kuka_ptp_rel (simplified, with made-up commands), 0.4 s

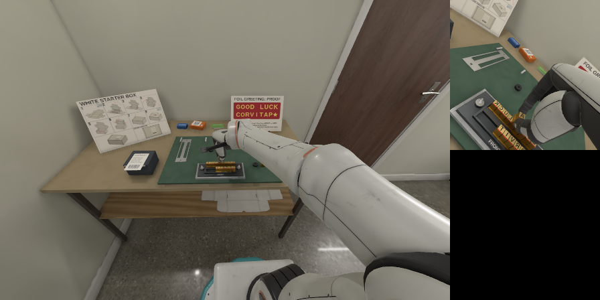R joints -14 -14 126 -5 26 -9, 557 154 104, 15 4 -99, 95 26 15, 1, tips 21 50 176, 23 80 178, 9 64 90, -15 60 80, -31 60 72. Torso joints 313. Base. Head -3 40. Camera 25 153 590, 77 -3 -64, -4 -100 0

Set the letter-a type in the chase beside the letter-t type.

PTP_REL {A1 -8.62, A2 -1.69, A3 2.00, A4 -31.66, A5 4.34, A6 39.96}
GRIP(0.0)
